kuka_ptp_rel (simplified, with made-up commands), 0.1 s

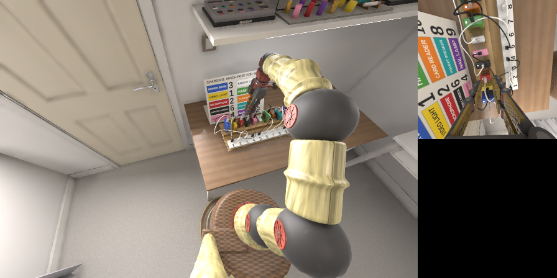R joints 6 -4 54 63 5 68 -106, 606 -35 198, -2 8 -100, -99 -15 1, 27. Torso joints 116. Base. Camera 46 191 812, 51 0 -86, 1 -100 0

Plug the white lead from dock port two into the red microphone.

PTP_REL {A1 0.34, A2 -1.93, A3 -0.21, A4 1.52, A5 -1.01, A6 0.54, A7 6.53}
